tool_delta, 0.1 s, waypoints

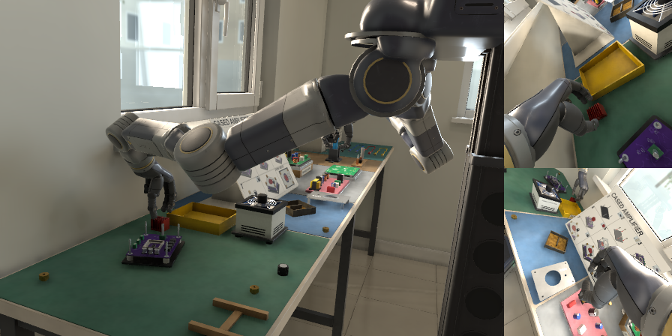R 285 215 1371, -7 100 -1, -96 -7 -26, 10, tips 18 29 107, 17 65 108, 6 44 74, -10 40 66, -21 39 59. L -211 335 1014, 0 100 0, -34 0 -94, 42, tips 15 -19 124, 23 -75 125, 7 -75 125, -10 -40 66, -21 -39 59. Base. Camera 386, 1 21 98, 100 -5 0

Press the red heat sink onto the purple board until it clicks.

R501500500500500499499t500499499i500500500m500500499r500500500l500500500 L500500499500500499499t500501500i500500500m499500499r500501500l501500500 B500500500
